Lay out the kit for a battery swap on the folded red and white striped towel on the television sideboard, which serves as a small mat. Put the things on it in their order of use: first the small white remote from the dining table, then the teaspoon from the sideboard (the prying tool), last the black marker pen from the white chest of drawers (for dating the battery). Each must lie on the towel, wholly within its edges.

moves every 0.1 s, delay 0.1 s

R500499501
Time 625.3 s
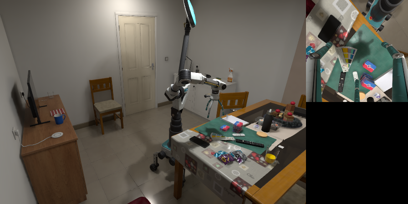C522 R639681625500600500566500575175t500404700i583548700m417548700e562582589

R506501500500498500500t500506500i495497500m505497500
R517503498500494500500t500512500i490494500m510494500
R531506496500490500500t500512500i490494500m510494500
R543508494500486500500t500511500i491495500m509495500
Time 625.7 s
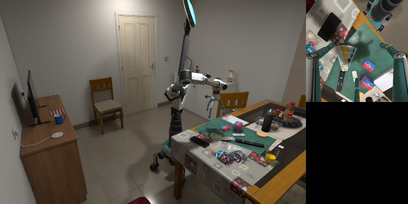C522 R643681624500600500563500578161t500413700i575543700m425543700e564583588

R552511492499483500500t500511500i490495500m510495500
R557512491499481499500t500511500i490495500m510495500
R559513490499480499500t500511500i491495500m509495500
R560512490500480499500t500511500i491494500m509494500
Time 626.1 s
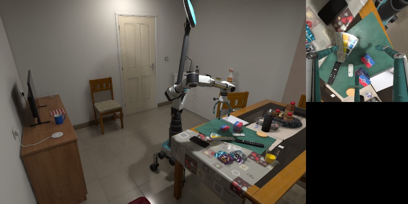C522 R660685621499600500546500589133t500427700i563537700m437537700e578588589

R560513490500480499500t500511500i491494500m509494500
R560513490500480499500t500511500i490494500m509494500
R560514490499480499500t500511500i490495500m510495500
R559515490499480499500t500511500i490494500m510495500
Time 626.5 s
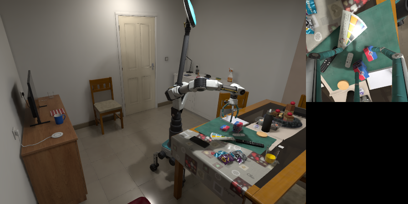C522 R681690616499600501523499597106t500442700i552530700m448530700e595598592

R553519491499483499500t500511500i490494500m510494500
R544525493499488499500t500501500i499499500m501499500
R529528496499493499500t500511498i487493498m513492498
R515528498t500503500i498499500m502499500
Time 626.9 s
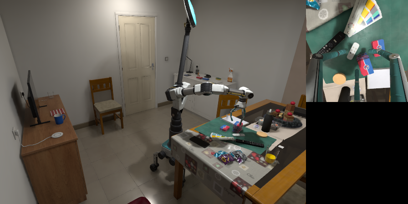C522 R699698613499600501504500600086t500451700i543525700m457525700e610610599

R505521500i497498500m504498500e506511502
hold
hold
hold
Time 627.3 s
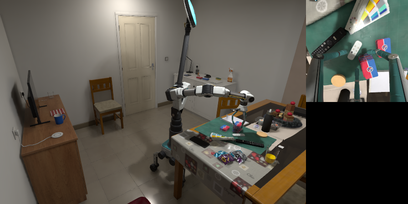C522 R701705613499600500503500600076t500455700i539522699m462522700e614615601

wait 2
R500499501
R501501501
R504509500
R507520500500499499500
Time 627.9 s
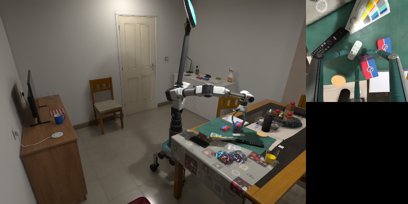C522 R702705612500600500503500600076t500455700i539522699m462522700e614615601

R508533500
R506541500
R503545501500499500500
R501543501
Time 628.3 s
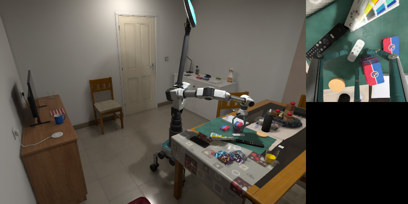C522 R704716612500600500502500600076t500455700i539522699m462522700e617621601

R500536501
R500527501
R500518502
R500511502
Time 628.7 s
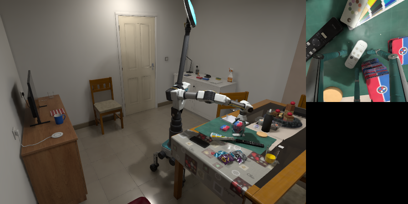C522 R704729612500600500501500600076t500455700i539522699m462522700e619629601

hold
R499502501
hold
hold
Rt500504500i497499500m503498500
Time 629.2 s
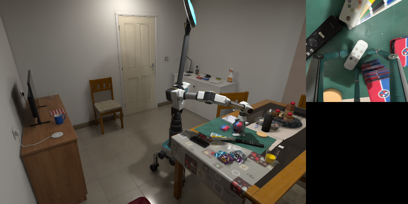C522 R704731612500600500501500600076t500455700i539522699m462522699e619631601

Rt500505500i496498500m504497500
hold
Rt500505500m504497500
Rt500505500i496497500m504498500
Rt500505500m504498500
Rt500505500i496497500m504498500
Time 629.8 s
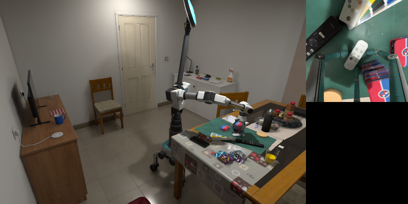C522 R704731612500600500501500600068t500460700i536521699m466520700e619631601

Rt500505500i496498500m504498500
Rt500506500i496498500m504497500
Rt500506500i496498500m504497500
Rt500506500i496498500m504497500
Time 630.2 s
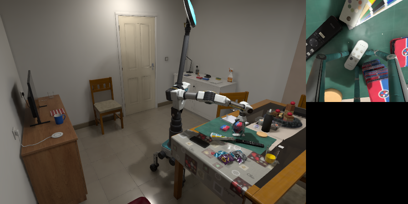C522 R704731612500600500501500600061t500464700i533519699m469518700e619631601

Rt500506500i496498500m505498500
Rt500506500i496498500m505498500
Rt500506499i496497500m501500500
Rt500501499i496497500
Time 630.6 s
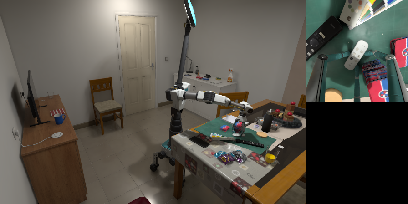C522 R704730612500600500501500600053t500467700i529517699m473516700e619631601

Ri496497500
hold
Ri496498500
Rt500501500
hold
Ri495498500
hold
Ri499500500
Rt500506499i493496499m507496499
Rt500511497i486492496m514492496
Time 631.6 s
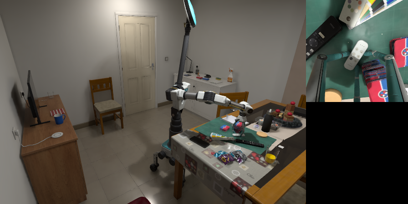C522 R704731612500600500501500600052t500467700i528516700m473516700e619631601

Rt500515496i481489494m519489494
R500500501t500515496i484490495m513490495
R500496502t500515497i493490498m508489497
R500490502i499489499m501488499
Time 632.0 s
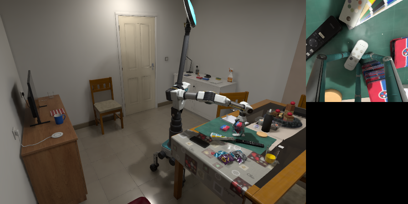C522 R704731612500600500501500600036t500468699i515514696m485514696e619631601

R500482502i500488499m501487499
R499473501
R499460501i501488499m500487499
R499448501
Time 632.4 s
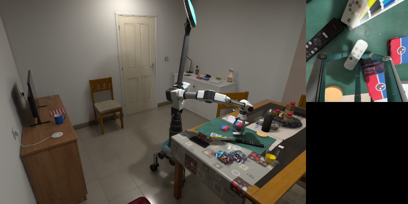C522 R704725612500600500501500600036t500467699i516513697m484513697e618628601

R498440501i502488499m499487498
R494437501
R483440499500502500500t500517496i502488499m498487498
R469447496500505500500e471463486
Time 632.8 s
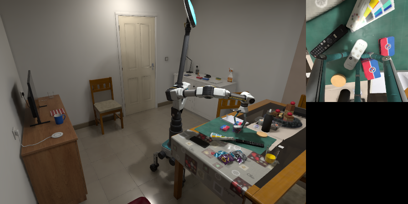C522 R703705612501600500501500600036t500466699i517512697m484512697e615618601

R454461493500508501500e459462479
R444474492500510501500e452467474
R438486491500510501500
R436490490500511501500
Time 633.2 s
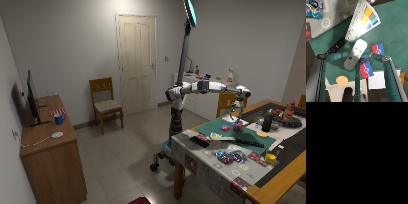C522 R688692609501600500511500599036t500466699i516511698m484511697e602605595

R435492491500511501500
R435492491500511501500
R435493491500511501500
R435493491501511501500e440498477
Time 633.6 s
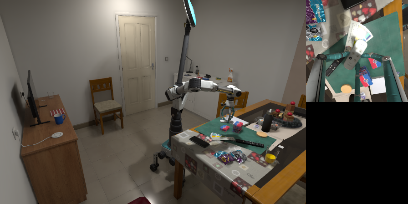C522 R665690605501600499523500597036t500466699i516511698m484511697e583597585

R435493491501510501500e439505477
R437493491501510501500e440508480
R441493491500510501500
R447494493500509501500e448511487
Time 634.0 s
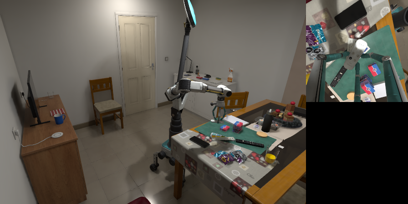C522 R643688602501600500535499594036t500466699i516511698m484511697e561597578

R457495494500507501500e457516488
R468496496500505501500e468515491
R481497498e482510495
hold
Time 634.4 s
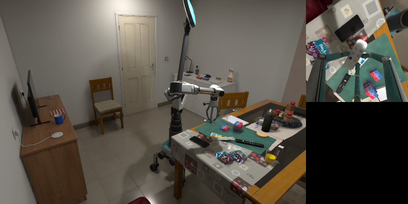C522 R629687599501600500543499590036t500466699i516511698m484511697e545601574

R498498502500501501500
hold
hold
hold
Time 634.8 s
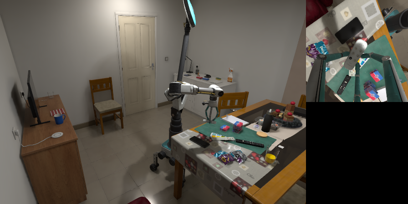C522 R627686599500600500544500590036t500466699i516511698m484511697e543601574

hold
hold
R500497502
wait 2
Rt500519496m498489499
hold
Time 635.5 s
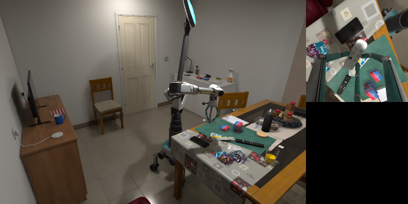C522 R628686599500600500544500590036t500466699i516511698m484512697e543601574

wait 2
B496501499
B489502496
B481503494
B474504492
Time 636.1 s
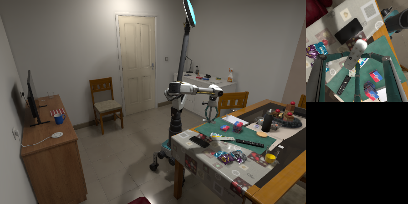C522 R626686600500600500545500589036t500466699i516511698m484512698e541601575

R500499503499500500500 B467505489
R500499502 B461506487
B455507485
B449508483
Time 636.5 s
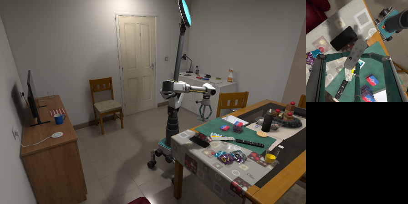C522 R614686609500600500547500588036t500466699i516511698m484512698e529601587

B444509481
B440510480
B437510479
B434511478
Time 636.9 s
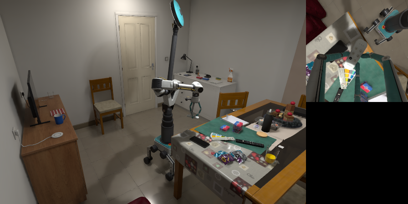C522 R593686625500600500552500585036t500466699i516511698m484512698e507601608

B431511477
B429512476
B429512476
B429512476
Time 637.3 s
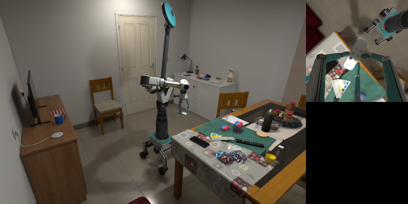C522 R568686647500600500558500581036t500466699i516511698m484512698e481601636

B430511477
B432511478
B434511478
B437511479
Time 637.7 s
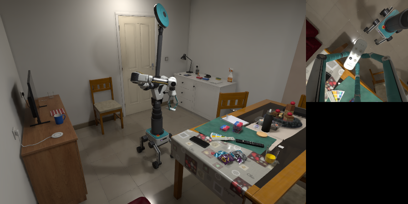C522 R542686674500600500564500577036t500466699i516511698m484512698e452601673

B441510480
B445509481
B450508483
B456507486
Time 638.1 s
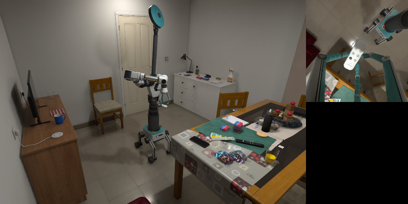C522 R526686693500600500568500573036t500466699i516511698m484512698e438601693

B463506488
B469504490
B476503492
B483502494
